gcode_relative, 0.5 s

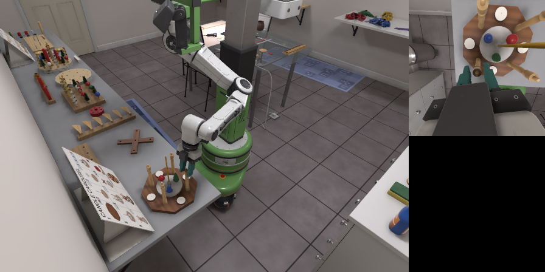R 570 394 912, 24 6 -97, 23 -97 0, 32. Base. Camera 952 977 1718, -48 -58 -66, -78 63 1

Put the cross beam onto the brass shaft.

G91 G1 X-9.3 Y-35.9 Z43.8 A-0.2 B0.8 C3.4 S31.8
